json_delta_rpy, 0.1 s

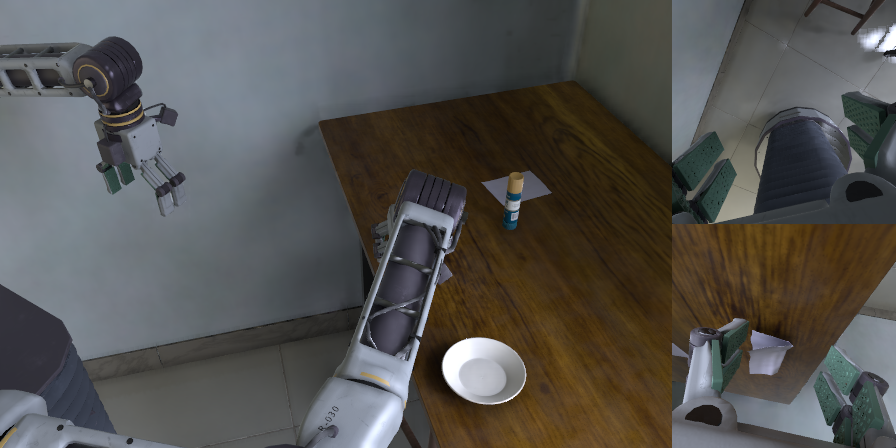R 664 -443 49, 49 36 -79, -60 80 0, 80. L 506 -34 98, 0 0 -100, 0 -100 0, 112. Camera -14 -795 719, 63 45 -63, 55 -84 -6

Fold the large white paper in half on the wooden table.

{"right": {"position": {"x": 4.5, "y": 2.7, "z": 4.3}, "rotation": {"roll": -1.8, "pitch": 2.2, "yaw": 0.2}, "grip": 0.61}}
